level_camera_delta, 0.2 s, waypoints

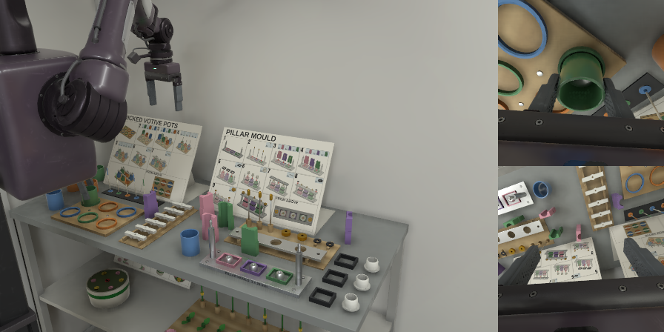R -255 308 1297, 0 100 0, -75 0 67, 110. L -602 676 1487, 20 98 0, 0 0 100, 55. Base. Camera 729, -1 37 93, 100 3 0

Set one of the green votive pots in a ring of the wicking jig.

R500500500 L501503499500500500491 B500500500
